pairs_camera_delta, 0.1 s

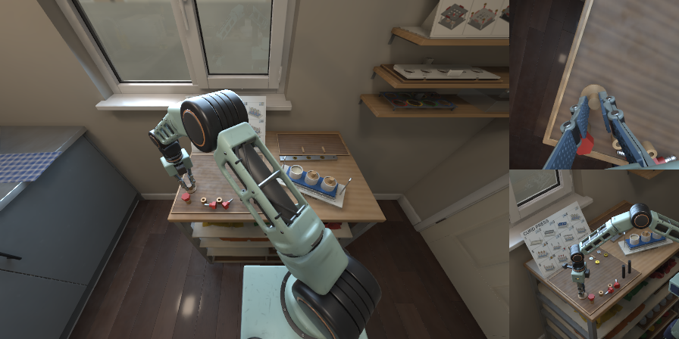R -301 71 779, 1 65 76, 81 -45 37, 19. Base. Camera 1561, 0 -65 -76

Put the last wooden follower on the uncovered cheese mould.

position x=+2 y=-4 z=-4 rotation rx=+0.1 ry=-0.1 rz=+0.0 grip=-8 | base forward=+0 left=+0 turn_left=+0.0
